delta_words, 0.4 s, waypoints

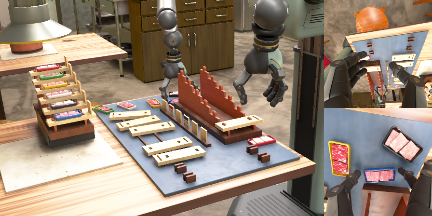R 26 581 1666, 0 100 0, 81 0 58, 89, tips 0 -51 145, 23 103 129, 0 56 146, -23 103 129. L 227 383 1058, -5 97 25, -98 0 -17, 53, tips 0 36 144, 23 -34 146, 0 -34 146, -23 -34 146. Base. Camera 616, -2 35 94, 100 5 0

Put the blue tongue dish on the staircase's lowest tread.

R down 5 tipaway 0 close 1t500500500i500502497m500500500r500502497 L right 0 open 1t500500500i500500500m500500500r500500500 B500500500
